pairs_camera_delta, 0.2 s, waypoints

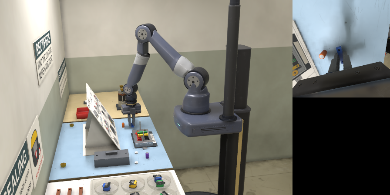R -88 158 1936, 1 95 31, 96 -10 26, 13. Base. Camera 771, -2 -95 -31

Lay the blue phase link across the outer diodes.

position x=+4 y=-15 z=-16 rotation rx=-0.2 ry=-7.1 rz=-2.4 grip=-13 | base forward=+0 left=+0 turn_left=+0.0
